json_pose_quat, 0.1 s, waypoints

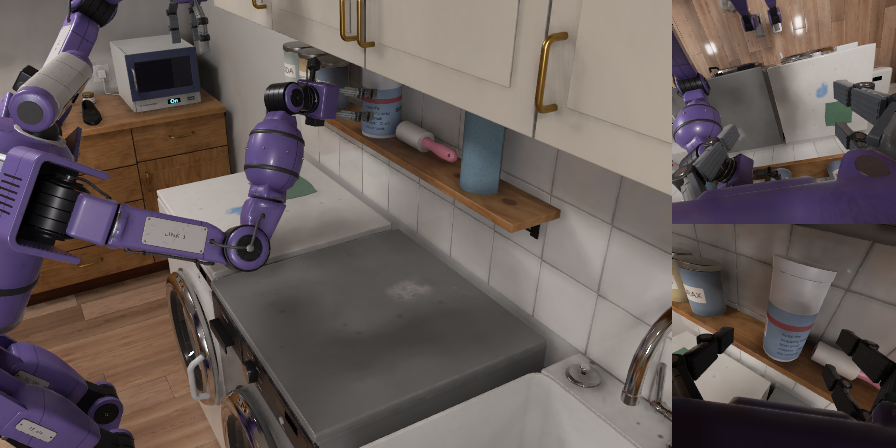R 813 -54 415, 89 39 -25, 40 -92 0, 128. L 480 91 558, 0 0 -100, 0 100 0, 128. Camera 61 -1403 880, 41 79 -47, 88 -47 -2
{"right": {"position": [0.813, -0.054, 0.415], "rotation": [0.125, -0.773, -0.161, -0.601], "gripper": 0.128}, "left": {"position": [0.480, 0.091, 0.558], "rotation": [0.000, 0.000, -1.000, 0.001], "gripper": 0.128}}

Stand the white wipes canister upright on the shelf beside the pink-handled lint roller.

{"right": {"position": [0.794, -0.056, 0.415], "rotation": [0.127, -0.774, -0.162, -0.598]}, "left": {"position": [0.480, 0.091, 0.557], "rotation": [0.000, 0.000, -1.000, 0.000]}}
